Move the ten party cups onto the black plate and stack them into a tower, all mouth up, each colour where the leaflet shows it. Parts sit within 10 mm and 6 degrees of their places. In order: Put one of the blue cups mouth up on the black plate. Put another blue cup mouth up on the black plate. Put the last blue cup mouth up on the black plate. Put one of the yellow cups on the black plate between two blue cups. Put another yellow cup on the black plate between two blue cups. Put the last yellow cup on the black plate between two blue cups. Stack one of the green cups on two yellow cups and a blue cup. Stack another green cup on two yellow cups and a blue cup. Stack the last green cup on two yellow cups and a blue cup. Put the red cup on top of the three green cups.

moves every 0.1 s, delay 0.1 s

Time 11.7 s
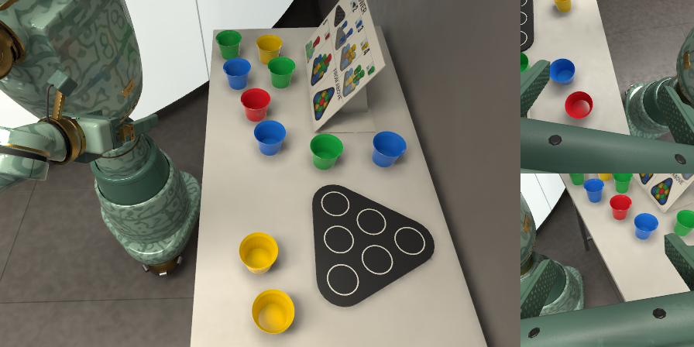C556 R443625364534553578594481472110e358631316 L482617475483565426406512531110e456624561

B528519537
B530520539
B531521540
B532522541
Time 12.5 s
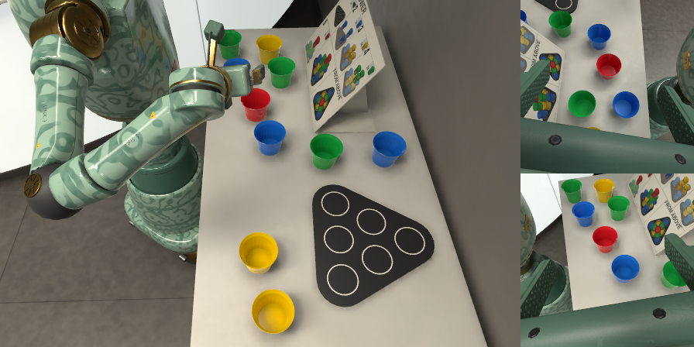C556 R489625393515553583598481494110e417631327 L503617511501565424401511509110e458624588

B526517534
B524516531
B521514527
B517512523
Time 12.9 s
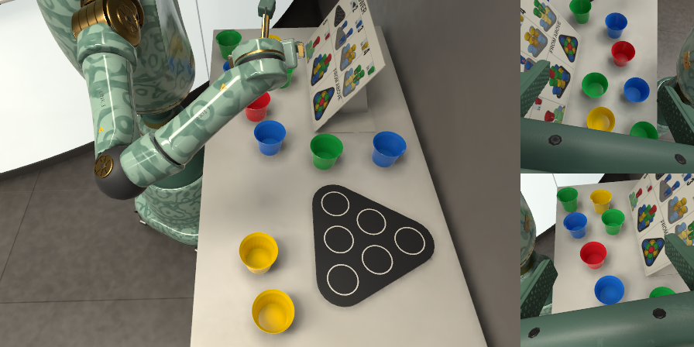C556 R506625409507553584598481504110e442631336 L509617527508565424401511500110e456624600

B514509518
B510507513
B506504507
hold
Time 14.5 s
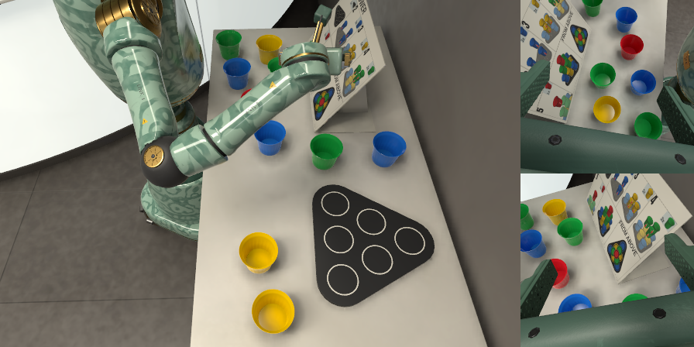C556 R534636415525553581597487479110e458636345 L511617536512565425401511495110e455624608

R544535497500516502500
R542537497500516502500
R539539497500517503500e510524516
R536542496500518503500e508524516
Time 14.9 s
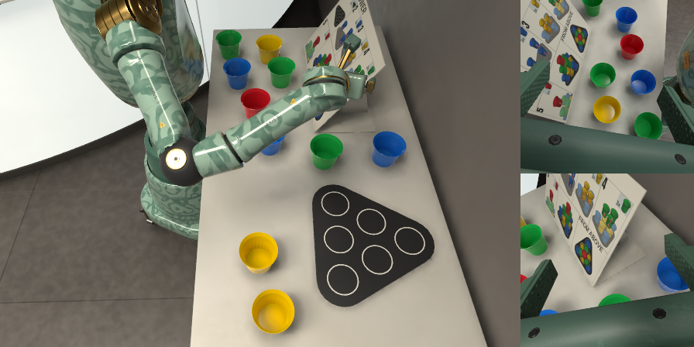C556 R552651414540554574590491458110e464643350 L511617536512565425401512495110e455624608

R534544496500519503500
R532545494500519503500
R532545493500519503500
R532545492500519503500
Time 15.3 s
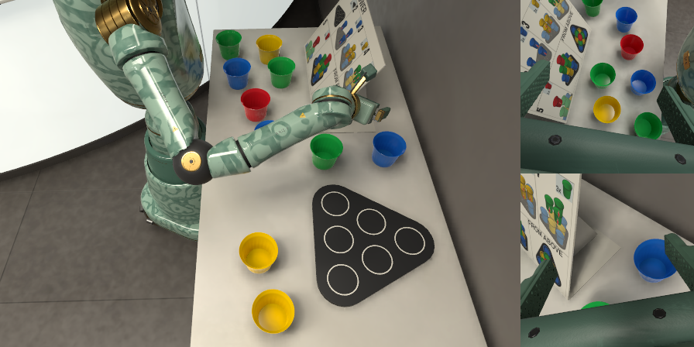C556 R566669411555556562577495436110e467653357 L511617536512565425401512495110e455624608

R533545492500518503500
R532544493499518503500
R530541496499517503500
R526536498500516502500
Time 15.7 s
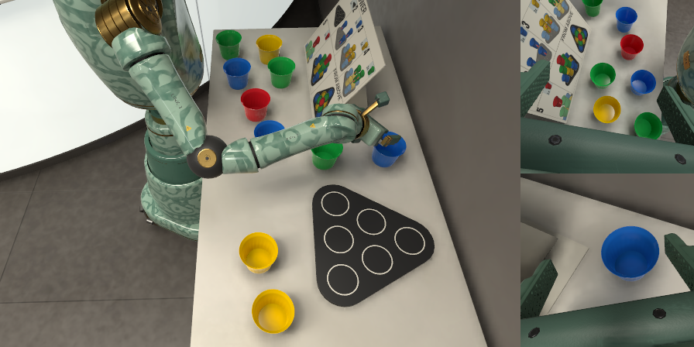C556 R580687409566559547559499419110e472660366 L511617536512565425401512495110e455624608

R520529500500513501500
R513521501499509501500
R507511501499505501500
hold
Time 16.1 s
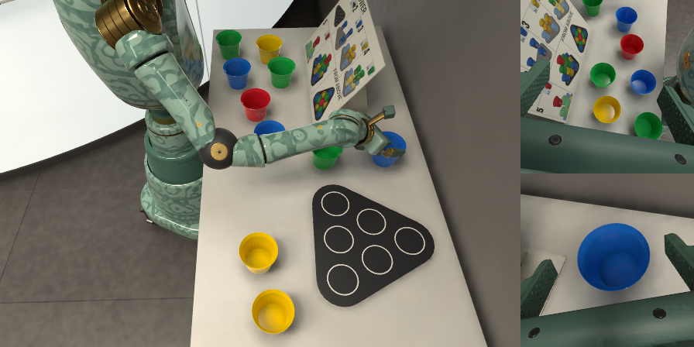C556 R587699409571560536546500411110e476665375 L511617536512565425401512495110e455624608

R500500500
hold
R500501500
R505510503
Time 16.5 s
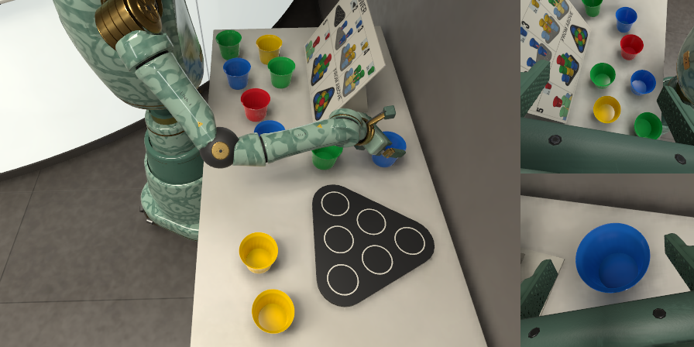C556 R588699409571561535545500410110e477666376 L511617536512565425401512495110e455624608

R509519506
R511521508
R510518506
R508513504
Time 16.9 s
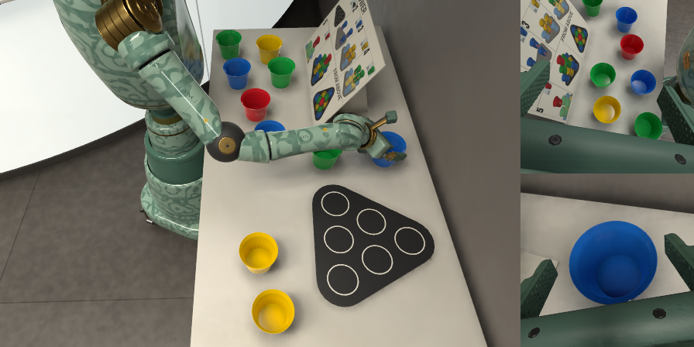C556 R591706411571561536545500411110e480667381 L511617536512565425401511495110e455624608

R505508502
R502504501
hold
hold
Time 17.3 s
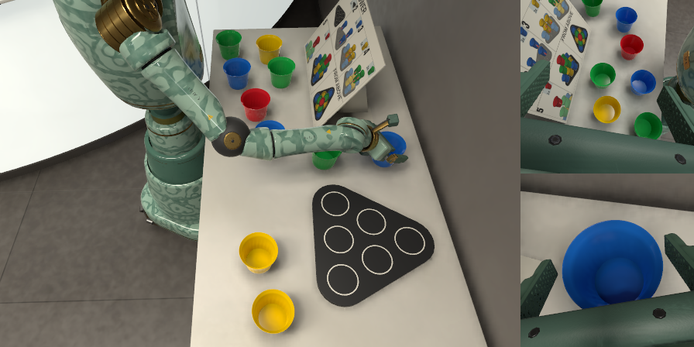C556 R593709412571561536545500411110e483667384 L511617536512565425401512495110e455624608

R500499499500500500471
hold
hold
hold
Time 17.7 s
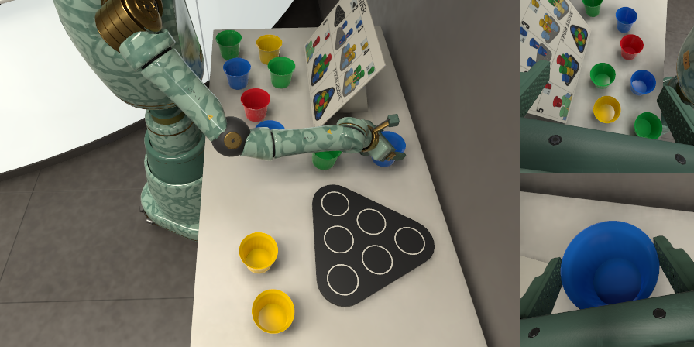C556 R593709412571561536545500411089e483667384 L511617536512565425401511495110e455624608

hold
hold
R501491493500504499500e497502499
R504483484500508499500
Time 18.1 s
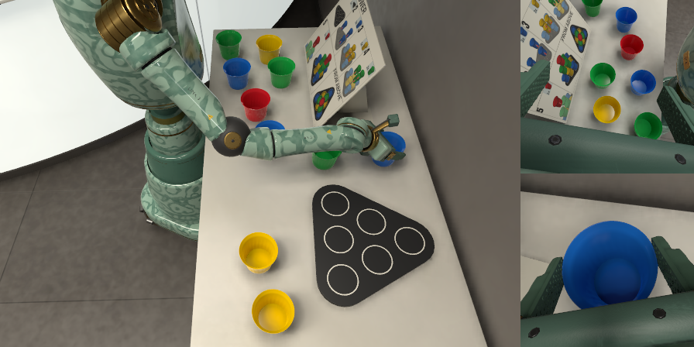C556 R593709412571561535544500410086e483667384 L511617536512565425401511495110e455624608

R506479472500510500500
R508479462500510500500
R510480454500510500500
R511482449500511500500
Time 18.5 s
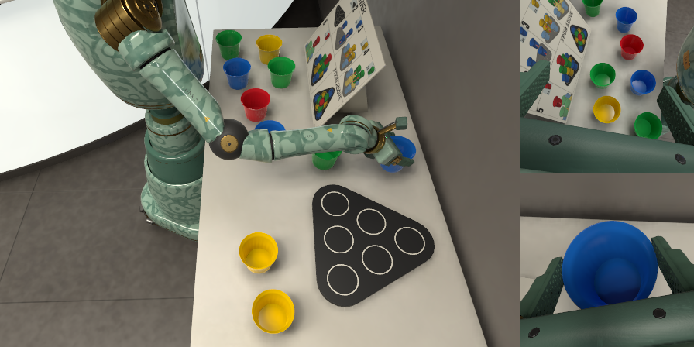C556 R596701399576560525531500405086e482665381 L511617536512565425401512495110e455624608

R509486447500513500500
R507489446500515500500
R505492444499517500500
R503495444499518500500
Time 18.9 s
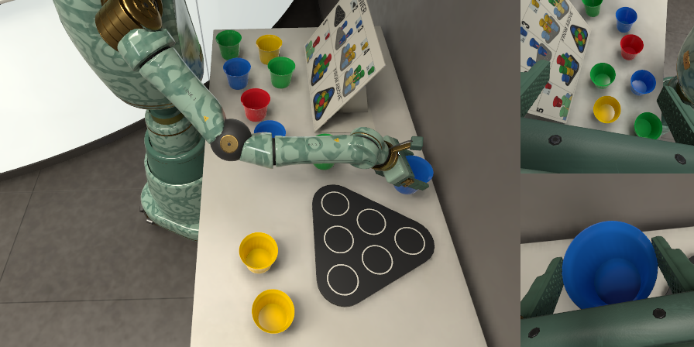C556 R600695377579560510513501401086e484660376 L511617536512565425401512495110e455624608

R500499443499518500500
R497502444500517500500
R495506449500516500500
R494510457499514500500
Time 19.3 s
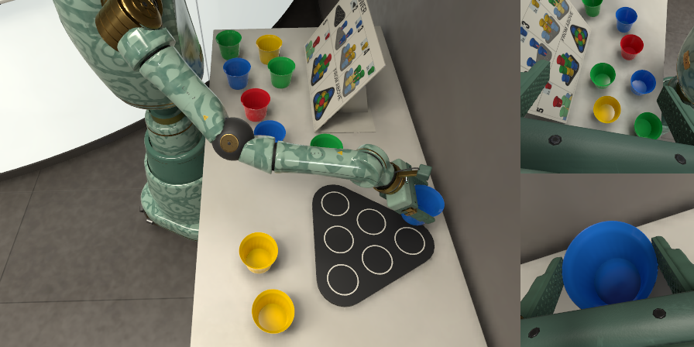C556 R599695353579560491488501401086e485656374 L511617536512565425401512495110e455624608

R495512472499512500500
R497512486499509500500e504498502
R499508495
hold
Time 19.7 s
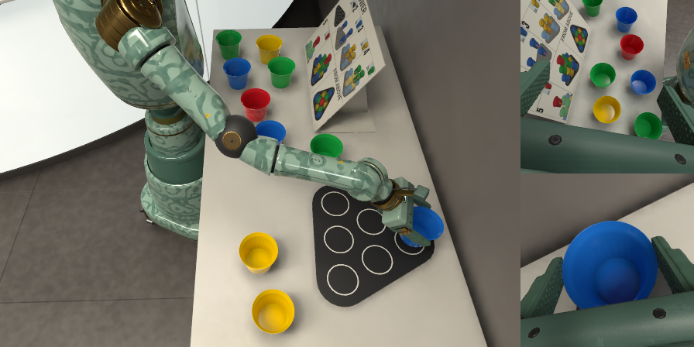C556 R598700343577560478473500404086e487655375 L511617536512565425401511495110e455624608

hold
hold
hold
hold
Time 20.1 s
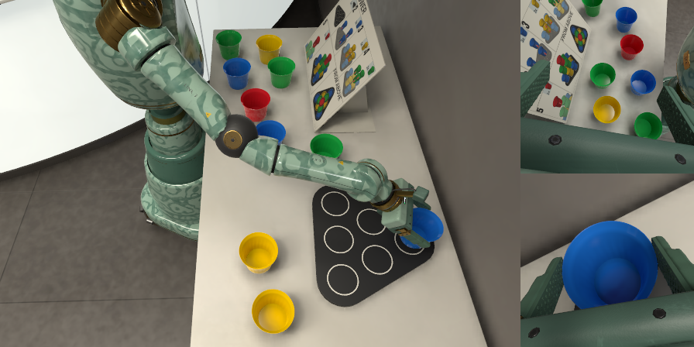C556 R598700343577560478473500404086e487654375 L511617536512565425401512495110e455624608

R500499501
hold
hold
hold
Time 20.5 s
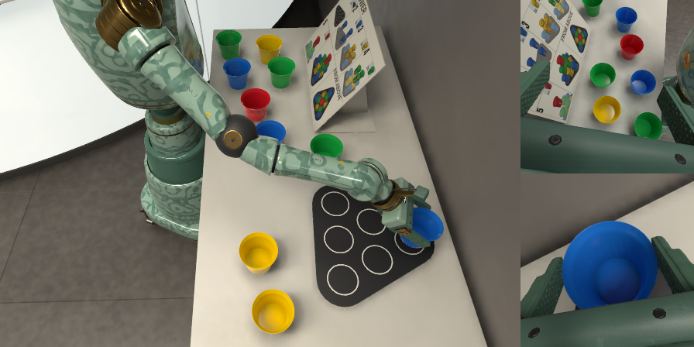C556 R598700343577560478473500404086e487654375 L511617536512565425401511495110e455624608

R499508500
R499516499
R499515499
R500509499
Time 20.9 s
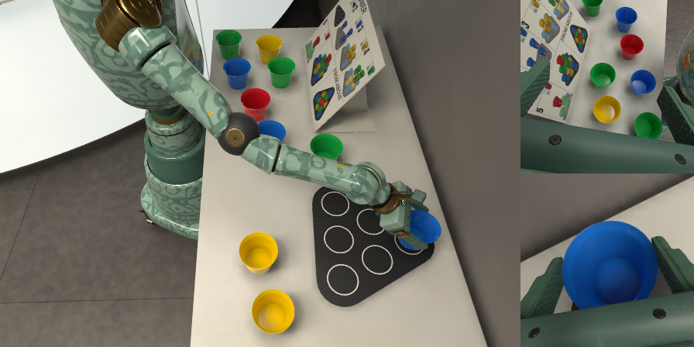C556 R598704343577560478473500404086e488655376 L511617536512565425401512495110e455624608

R499505500
R499502500500500500515
hold
R500500500
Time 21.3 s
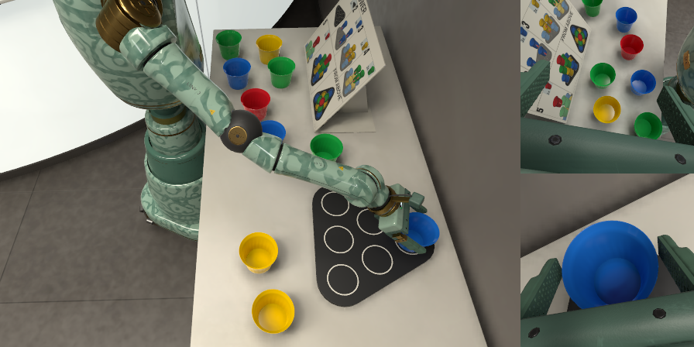C556 R598706343577560478473500404102e489654378 L511617536512565425401512495110e455624608

hold
hold
hold
hold
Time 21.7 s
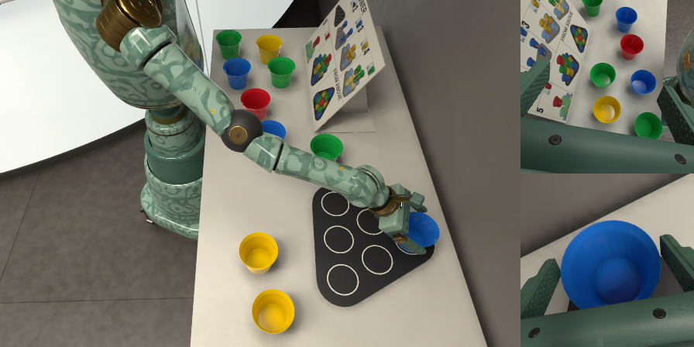C556 R598706343577560478473500404101e489654378 L511617536512565425401511495110e455624608

hold
R499500499
hold
hold
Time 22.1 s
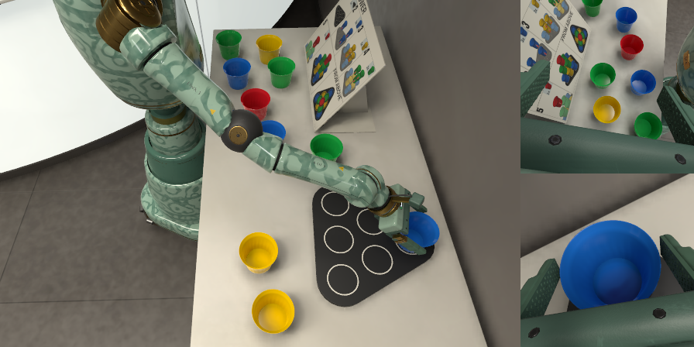C556 R598707343577560478473500404101e489654378 L511617536511565425401511495110e455624608

hold
R500487500
R499475500
R494471504500494500500
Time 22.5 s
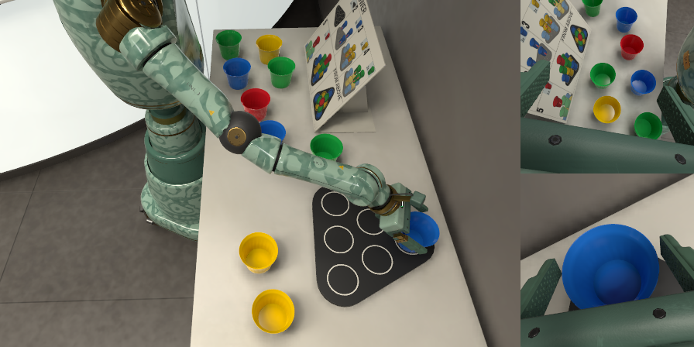C556 R598703343577560478473500404101e489654377 L511617536511565425401511495110e455624608

R487474510500488501508
R474478519500484502500
R463482528500483502500
R456488534501482502500
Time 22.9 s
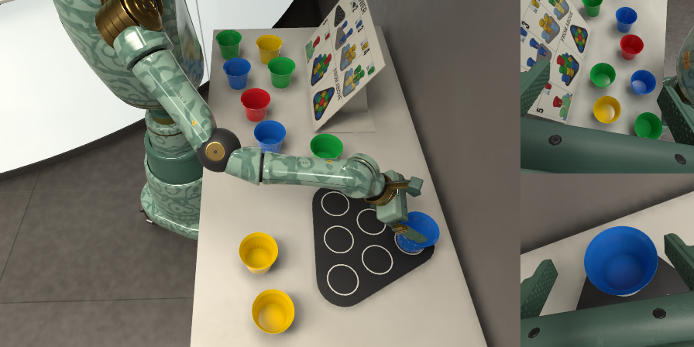C556 R590693348578562490489498401109e478655366 L511617536511565425401511495110e455624608

R455492536501482501500
R455496537501481501500e459492475
R455499537501481501500e462489478
R455501537501481501500e465485480
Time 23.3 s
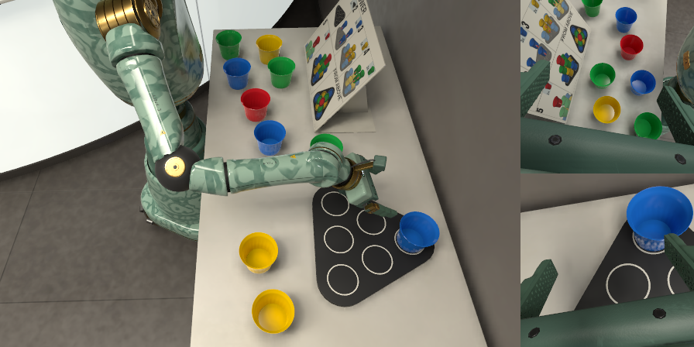C556 R572690363577563510514498401109e459653353 L511617536511565425401511495110e455624608

R454502537501482501500e468483482
R455502537501483501500
R455503536500485500500
R455503535500487500500
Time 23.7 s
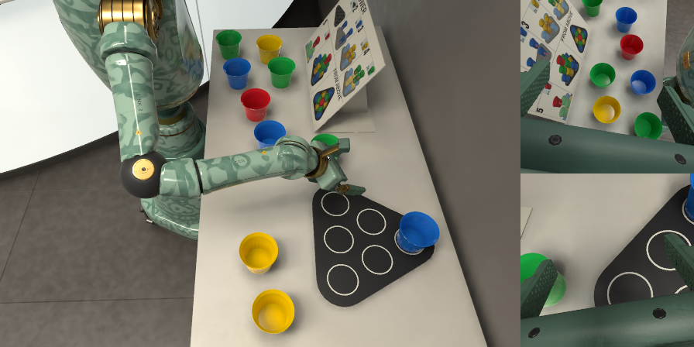C556 R554691378572564528537499407109e446646346 L511617536511565425401511495110e455624608

R454503535501488501500
R454503534501489501500
R455503534500490501500
R455503534500491501500
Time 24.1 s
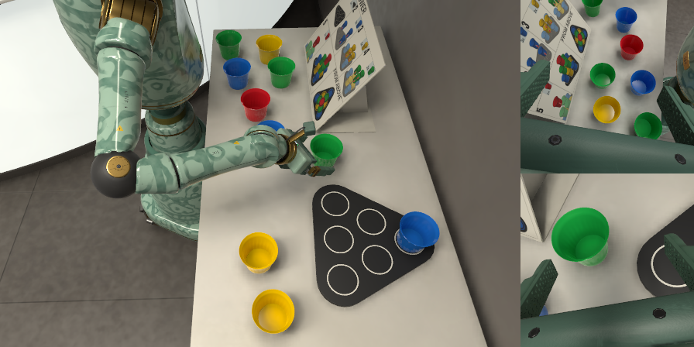C556 R535693392566564539552499414109e435640342 L511617536511565425401511495110e455624608

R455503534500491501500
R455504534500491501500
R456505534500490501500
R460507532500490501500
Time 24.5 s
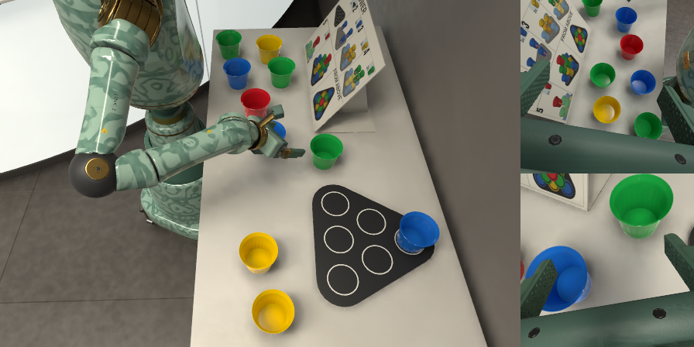C556 R516695407560566546562499422109e425642343 L511617536511565425401511495110e455624608

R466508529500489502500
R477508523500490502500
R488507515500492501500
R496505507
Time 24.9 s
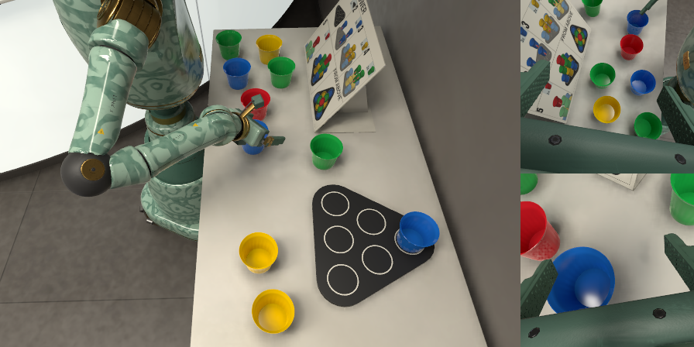C556 R504698418551567554573500431109e421642344 L511617536512565425401512495110e455624608

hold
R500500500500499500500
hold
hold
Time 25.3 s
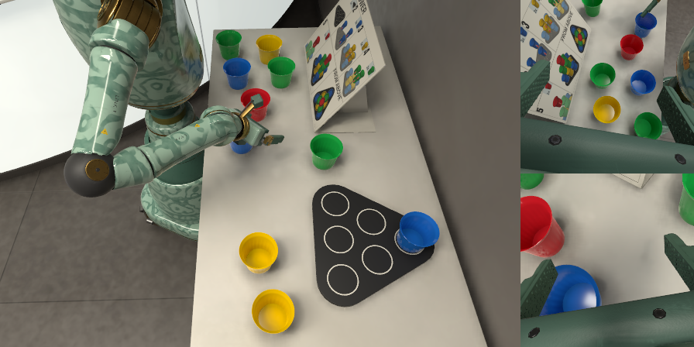C556 R504699419549567555575500433109e423642344 L511617536512565425401512495110e455624608

R503492493500503500500
R506485485500507501500
R508486477499510502500e488494500
R510492473498511501500e488496501
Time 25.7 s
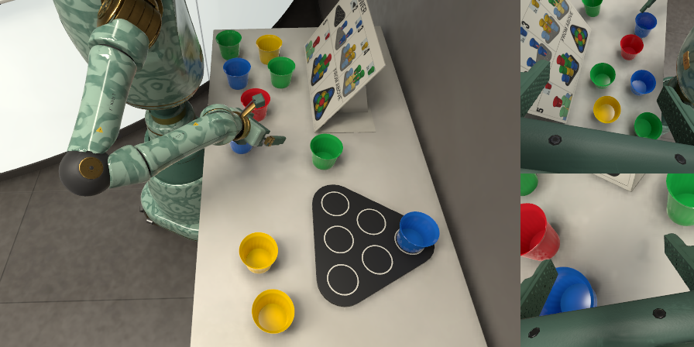C556 R505695415552568552570501429109e421640344 L511617536511565425401512495110e455624608

R509500476499509501500
R506507483499506501500
R502507491499503500500
hold
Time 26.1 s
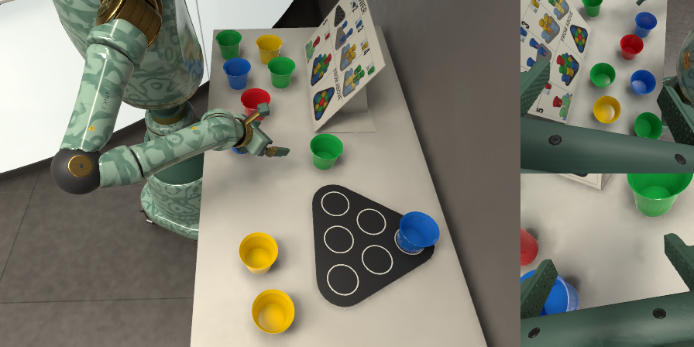C556 R508696406556569545562501421109e418640344 L511617536512565425401511495110e455624608

hold
hold
R499497507500495501500
R500493515499490502500
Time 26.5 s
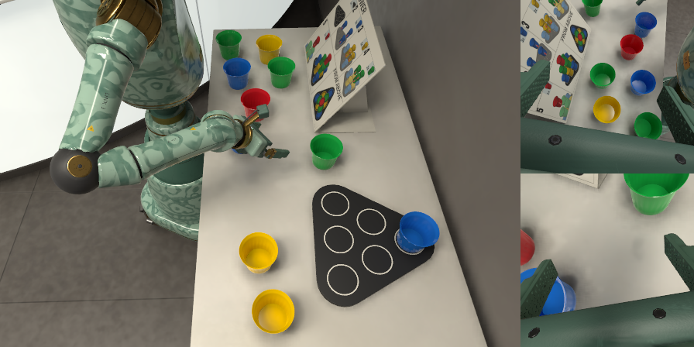C556 R508696406557569545562500421109e417640344 L511617536512565425401512495110e455624608

R505486520497487504500
R509480519496486504500
R499477507497485503500e519481494
R485481496499485501500e481503501
